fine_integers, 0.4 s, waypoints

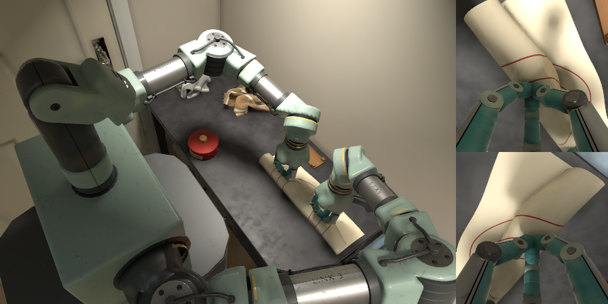R 501 -142 893, 0 0 -100, -100 -2 0, 0, tips 0 -6 146, 5 3 147, -6 3 146. L 500 18 894, 1 0 -100, 100 1 1, 0, tips 0 5 146, 5 -3 146, -6 -3 146. Base. Camera 36 -342 1732, 34 50 -80, 84 -55 2
50097,-14155,89334,22381,-22032,-60,0,0,-558,14598,471,344,14663,-553,324,14626,50048,1775,89426,22106,22249,74,0,0,547,14626,473,-345,14643,-563,-328,14636,0,0,0

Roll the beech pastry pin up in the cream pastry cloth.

50438,-14229,89036,22367,-22026,-63,2647,0,1457,13203,-2197,-1242,12424,2007,-1115,12486,50348,1905,89046,22112,22293,72,2612,0,-1492,13282,-2179,1215,12504,2025,1185,12501,2,0,0
